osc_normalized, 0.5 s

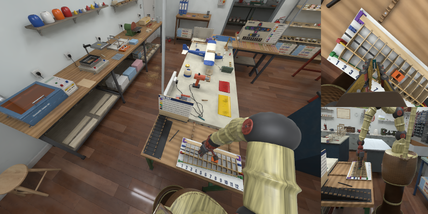R 449 119 99, 0 1 -100, 84 -54 -1, 11. Base. Camera 40 238 1041, 51 36 -78, 58 -82 0

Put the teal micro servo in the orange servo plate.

[0.134, -0.372, 0.006, -0.008, 0.009, -0.576, 1.00, 0.000, 0.000, 0.000]
